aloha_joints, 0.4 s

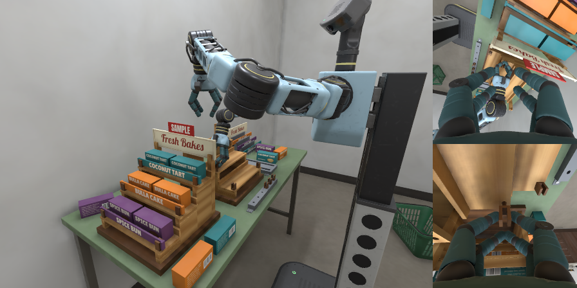R joints 82 -3 -101 61 103 -55 -122, 487 155 151, -3 43 -90, -100 -1 3, 11, tips 19 -14 130, 19 14 131, -19 5 127, -19 -5 127. L joints 103 70 -77 106 109 -100 -117, 443 282 407, 9 -23 -97, 93 37 0, 30, tips 19 23 131, 19 -23 131, -19 -23 131, -19 23 131. Torso joints 762. Base. Camera 6 907 532, 51 -80 -31, -85 -53 0
[1.791, 1.216, -1.338, 1.847, 1.899, -1.752, -2.042, 0.27, 0.019, 0.023, 0.131, 0.019, -0.023, 0.131, -0.019, -0.023, 0.131, -0.019, 0.023, 0.131, 1.427, -0.046, -1.765, 1.061, 1.801, -0.958, -2.129, 0.10, 0.019, -0.014, 0.130, 0.019, 0.014, 0.131, -0.019, 0.005, 0.127, -0.019, -0.005, 0.127, 0.762, 0.000, 0.000, 0.000]

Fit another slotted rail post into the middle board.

[1.791, 1.216, -1.338, 1.846, 1.898, -1.752, -2.042, 0.27, 0.019, 0.023, 0.131, 0.019, -0.024, 0.131, -0.019, -0.023, 0.131, -0.019, 0.023, 0.131, 1.420, -0.055, -1.763, 1.040, 1.802, -0.960, -2.140, 0.00, 0.019, 0.008, 0.119, 0.019, -0.023, 0.106, -0.019, -0.021, 0.109, -0.019, 0.021, 0.109, 0.762, 0.000, 0.000, 0.000]
